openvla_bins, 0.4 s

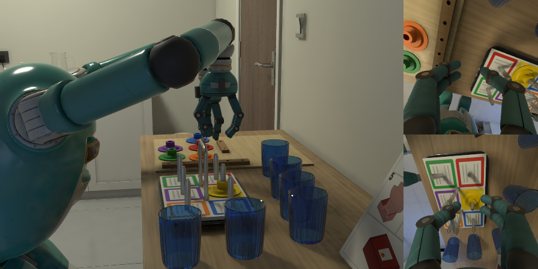R 42 -9 1216, 0 97 23, 99 -3 12, 35, tips 0 -27 146, 12 26 147, -12 25 147. L 27 -6 1374, 5 97 23, 40 19 -89, 35, tips 0 27 146, 12 -26 147, -12 -26 146. Base. Camera 436, -1 -97 -22

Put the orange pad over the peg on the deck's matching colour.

118 131 205 128 128 128 71 128 128 128 128 128 128 128 128 128 120 116 205 126 101 123 71 128 128 128 128 128 128 128 128 128 128 128 128
